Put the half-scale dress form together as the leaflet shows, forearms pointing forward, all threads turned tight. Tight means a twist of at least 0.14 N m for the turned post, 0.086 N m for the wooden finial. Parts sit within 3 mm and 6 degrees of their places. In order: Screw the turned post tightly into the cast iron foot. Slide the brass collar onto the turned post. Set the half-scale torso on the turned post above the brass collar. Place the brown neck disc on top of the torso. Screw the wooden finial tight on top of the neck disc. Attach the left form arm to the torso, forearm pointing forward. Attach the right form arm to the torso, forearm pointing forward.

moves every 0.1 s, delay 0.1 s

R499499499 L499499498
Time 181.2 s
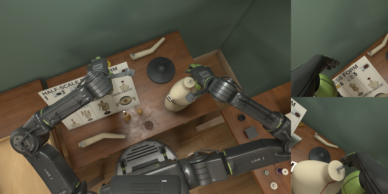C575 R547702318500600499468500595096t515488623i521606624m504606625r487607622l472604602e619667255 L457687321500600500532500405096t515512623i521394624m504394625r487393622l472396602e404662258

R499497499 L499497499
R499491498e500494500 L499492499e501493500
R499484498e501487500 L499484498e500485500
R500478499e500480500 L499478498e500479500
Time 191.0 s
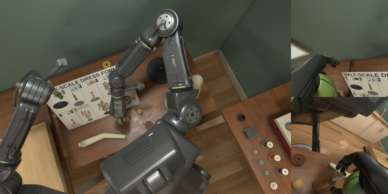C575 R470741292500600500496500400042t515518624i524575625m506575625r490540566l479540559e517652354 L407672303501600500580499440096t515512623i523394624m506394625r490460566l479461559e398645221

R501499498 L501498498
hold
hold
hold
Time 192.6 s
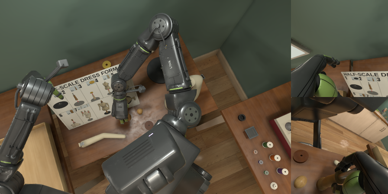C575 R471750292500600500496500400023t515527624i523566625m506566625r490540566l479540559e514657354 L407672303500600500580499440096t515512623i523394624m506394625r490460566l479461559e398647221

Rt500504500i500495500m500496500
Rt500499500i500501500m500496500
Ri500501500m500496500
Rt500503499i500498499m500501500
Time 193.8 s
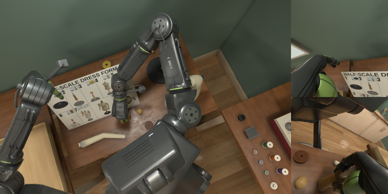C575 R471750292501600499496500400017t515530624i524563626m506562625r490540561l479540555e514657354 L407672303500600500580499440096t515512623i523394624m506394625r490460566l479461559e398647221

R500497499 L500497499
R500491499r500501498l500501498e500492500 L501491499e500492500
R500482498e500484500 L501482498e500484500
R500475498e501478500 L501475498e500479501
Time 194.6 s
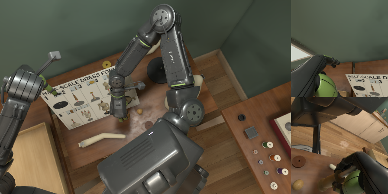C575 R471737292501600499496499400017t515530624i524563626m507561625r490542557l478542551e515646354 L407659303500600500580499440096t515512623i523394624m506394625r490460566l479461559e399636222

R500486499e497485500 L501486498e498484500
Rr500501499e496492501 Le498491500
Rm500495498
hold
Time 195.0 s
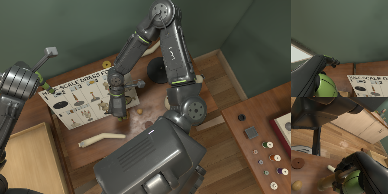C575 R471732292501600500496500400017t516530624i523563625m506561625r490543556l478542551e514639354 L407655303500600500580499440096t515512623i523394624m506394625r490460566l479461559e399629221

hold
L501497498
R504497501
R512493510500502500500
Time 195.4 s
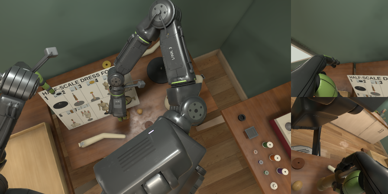C575 R471732292501600499496500400017t516530624i523563625m506561625r490543556l478542551e514640354 L407655303500600500580499440096t515512623i523394624m506394625r490460566l479461559e398630221

R521490521500504500500
R529488531501505500500
R534489538501506500500
R536490542500506500500
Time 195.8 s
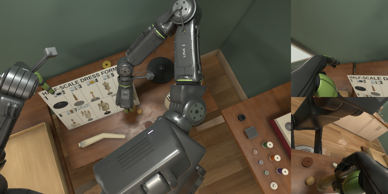C575 R481728303500600500490500400017t516530624i523563625m506561625r490543556l478542551e530639357 L407655303501600500580499440096t515512623i523394624m506394625r490460566l479461559e398630221

R536492544500505500500e569517490
R535494546501504499500
R533495546501504499500
R533495547t500512497
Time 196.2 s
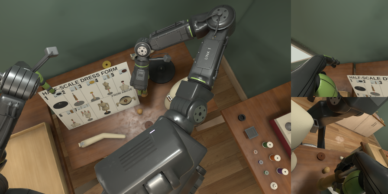C575 R495726323499600499483499402017t516530624i523563625m506561625r490543556l478542551e561647353 L408655303500600500580499440096t515512623i523394624m506394625r490460566l479461559e398629221

R533496548501501499500
R532497548
R531497549501499499500
R528497548501498499500
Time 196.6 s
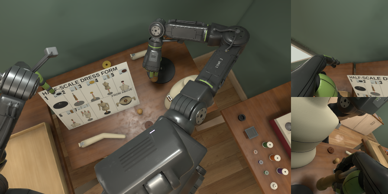C575 R509725344498600499481499402017t515530624i523563625m506561625r490543556l478542551e578664345 L408655303500600500580499440096t515512623i523394624m506394625r490460566l479461559e398630221

R524498543501497499500
R518499535501497498500
R512499526501498499500
R506499514
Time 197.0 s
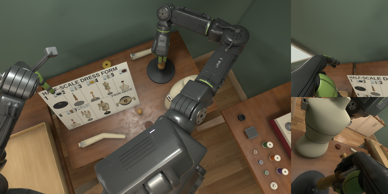C575 R517725361499600499485499401017t515530624i523563625m506561625r490543556l478542551e578664346 L407655303500600500580499440096t515512623i523394624m506394625r490460566l479461559e398630221

R502498503501499499500
hold
hold
hold
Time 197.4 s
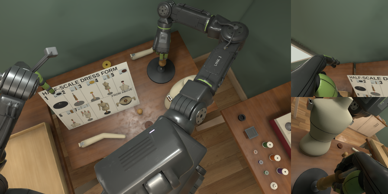C575 R518725364500600499486499401017t515530624i523563625m506561625r490543556l478542551e576661347 L407655303500600500580499440096t515512623i523394624m506394625r490460566l479461559e398629221

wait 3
R501499498
R502499498500499500500
R502500498
R502500498500499500500
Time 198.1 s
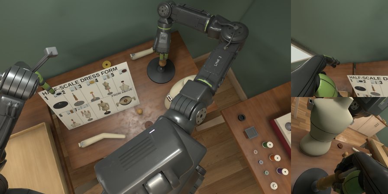C575 R519726364500600499486499401017t515530624i523563625m506561625r490543556l478542551e576661347 L407655303500600500580499440096t515512623i523394624m506394625r490460566l479461559e398629221

R503501497501498500500
R503501497501497500500
R503501497500497500500t502513496m500496498
R503502496500497500500
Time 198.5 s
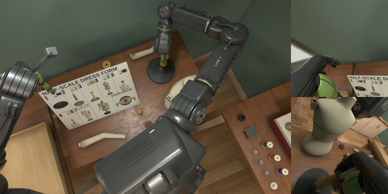C575 R520727363500600500489500401017t515530624i523563625m506561625r490543556l478542551e577662346 L407655303500600500580499440096t515512623i523394624m506394625r490460566l479461559e398629221

R503502496500497500500e499498501
R503502496500497500500e498497501
R503501497e501503499
hold
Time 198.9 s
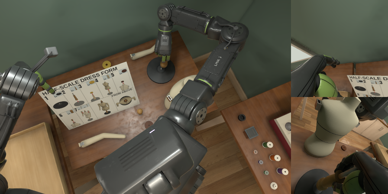C575 R521728362500600500494500400017t515530624i523563625m506561625r490543556l478542551e576661346 L407655303500600500580499440096t515512623i523394624m506394625r490460566l479461559e398629221

R501499498500499500500e498498501
R500501496500496500500e500520499 Le501499501
R500505494500494500500e501523498
R497507493500491501500e497518501
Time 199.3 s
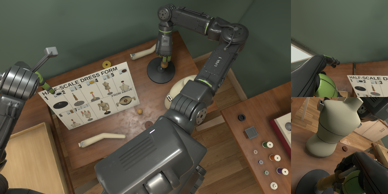C575 R522729362500600500495500400017t515530624i523563625m506561625r490543556l478542551e577663346 L407655303500600500580499440096t515512623i523394624m506394625r490460566l479461559e398629221

R497507492500490500500e493510504
R497506492500490500500e493507504
R497505493500492500500e496506502
R497504494500492500500e495505503
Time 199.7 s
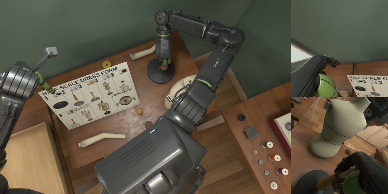C575 R521733360499600499508499400017t515530624i523563625m506561625r490543556l478542551e576668347 L407655303500600500580499440096t515512623i523394624m506394625r490460566l479461559e398629221

R497504495500492500500e495504503
R497503496500491500500e493504504
R497502495500491500500e493503504
R496502496500491500500e492501505
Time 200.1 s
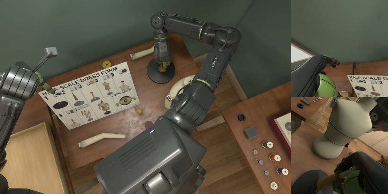C575 R519735358499600499521499402017t515530624i523563625m506561625r490543556l478542551e573670348 L407655303500600500580499440096t515512623i523394624m506394625r490460566l479461559e398629221

R495501497500491500500e492500505
R495500498500491500500e491501505
R496500498500491500500e491501505
R497499498500491500500e492498505
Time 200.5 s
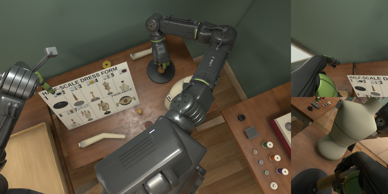C575 R517736357499600499534499406017t515530624i523563625m506561625r490543556l478542551e570670350 L407655303500600500580499440096t515512623i523394624m506394625r490460566l479461559e398629221

R498497499500491500500
R498496500500491500500e492495505
R499497501500492500500e492493505
R499496502500492500500
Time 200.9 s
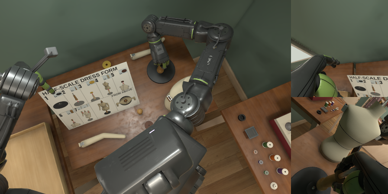C575 R516736357500600499547499412017t515530624i523563625m506561625r490543556l478542551e567669352 L407655303500600500580499440096t515512623i523394624m506394625r490460566l479461559e398629221

R500496502500492500500e494494504
R500495502500493500500e494490504
R501494503501494500500e495492503
R502495503501494500500e496494503
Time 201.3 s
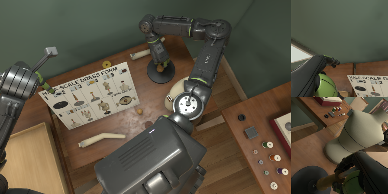C575 R516735359500600499557499418017t515530624i523563625m506561625r490543556l478542551e564665353 L407655303500600500580499440096t515512623i523394624m506394625r490460566l479461559e398629221

R502495502500495500500e497495502
R501494502500496500500e496495503
R502494502500496500500e498495502
R502495502500496500500e497496502
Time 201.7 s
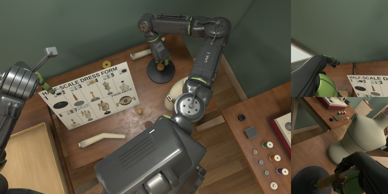C575 R517733361500600499563499422017t515530624i523563625m506561625r490543556l478542551e563663354 L407655303500600500580499440096t515512623i523394624m506394625r490460566l479461559e398629221

R502496502500497500500e497495501 Le500501501
R502496502500498500500e498496501
R502496501500498500500e499498500
R502496500e499498500
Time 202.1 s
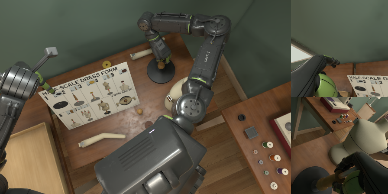C575 R517732363500600499567499425017t515530624i523563625m506561625r490543556l478542551e563661354 L407655303500600500580499440096t515512623i523394624m506394625r490460566l479461559e398630221

R501497500501499500500e498498500
Re497498500
hold
R500498498500500500500
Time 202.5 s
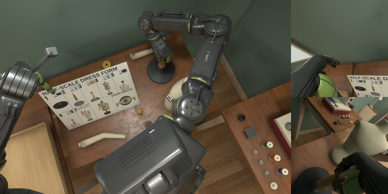C575 R518731363500600499568499427017t515530624i523563625m506561625r490543556l478542551e563660354 L407655303500600500580499440096t515512623i523394624m506394625r490460566l479461559e398629221

hold
hold
R501500499
R501502499
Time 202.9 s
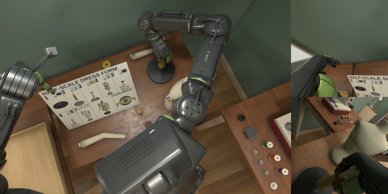C575 R518731363500600499568499427017t515530624i523563625m506561625r490543556l478542551e563660354 L407655303500600500580499440096t515512623i523394624m506394625r490460566l479461559e398629221

R501503498
R500503498
R500504498
R501504499
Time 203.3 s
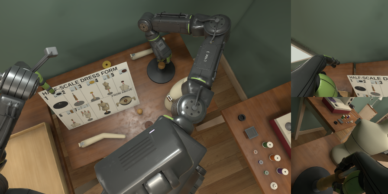C575 R518733363500600499568499426017t515530624i523563625m506561625r490543556l478542551e563660354 L407655303500600500580499440096t515512623i523394624m506394625r490460566l479461559e398630221

R501504499
R500504498
R500504498
R501504498
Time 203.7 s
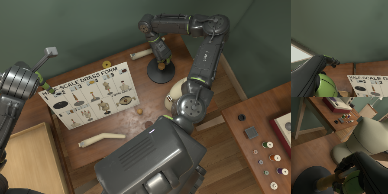C575 R518736363500600499568499426017t515530624i523563625m506561625r490543556l478542551e562661354 L407655303500600500580499440096t515512623i523394624m506394625r490460566l479461559e398630221

R501504498
R501504499
R500504499
R500503498
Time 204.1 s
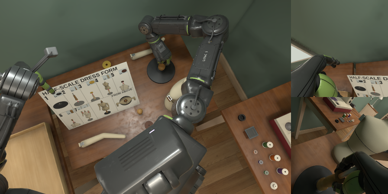C575 R518738363500600499568499426017t515530624i523563625m506561625r490543556l478542551e561661354 L407655303500600500580499440096t515512623i523394624m506394625r490460566l479461559e398630221

R500503498
R501503499500501500500
R500502499500507500500
R500501498500515500500
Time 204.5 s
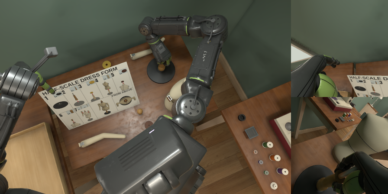C575 R518740363500600499566499425017t515530624i523563625m506561625r490543556l478542551e561662355 L407655303500600500580499440096t515512623i523394624m506394625r490460566l479461559e398630221

R501500498500523500500
R501500499500528500500
R500500499500526500500t501512497i499491497
R500500498501521500500
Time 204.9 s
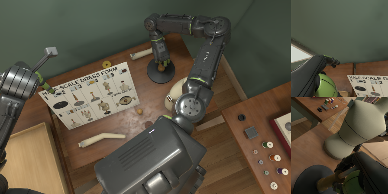C575 R518741363500600499536499407017t515530624i523563625m506561625r490543556l478542551e564663353 L407655303500600500580499440096t515512623i523394624m506394625r490460566l479461559e398629221

R500499498501512500500
hold
hold
hold
hold
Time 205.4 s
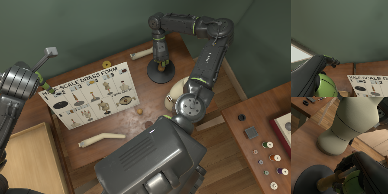C575 R518742363500600499522499402017t515530624i524562625m506561625r490543556l478542551e567663352 L407655303500600500580499440096t515512623i523394624m506394625r490460566l479461559e398630221

R500499499500512500500t502513496
R500500499500525500500
R502500499500538501500t503514496
R503499498500549500500
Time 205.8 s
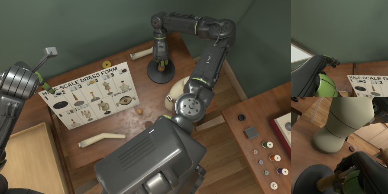C575 R518742363500600499504499400017t513529624i523562625m506561625r490543556l478542551e569663351 L407655303501600500580499440096t515512623i523394624m506394625r490460566l479461559e398630221

R503498498500554500500
R503499498500555500500e539504468 Le501500503
R503499498501555500500
R503499498501555500500t507513497m500493498
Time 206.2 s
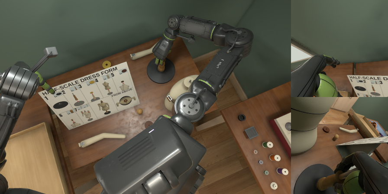C575 R518742363500600499433499426017t512530624i524562625m506562625r490543556l478542551e584664340 L407655303500600500580499440096t515512623i523394624m506394625r490460566l479461559e398629221

R504499498500552500500
R504499498500548500500
R504499497501540500500
R503499497501531500500t504511497i498489497m500492497
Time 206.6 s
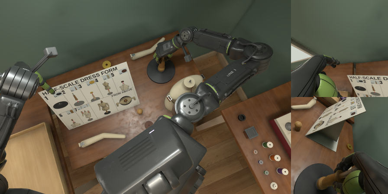C575 R518742363500600500400500493017t515532624i524564625m506563625r490543556l478542551e597663327 L407655303500600500580499440096t515512623i523394624m506394625r490460566l479461559e398630221

R503499497501525499500e502481496
R503499497500523499500
R502499497500522500500
R502499496500523500500
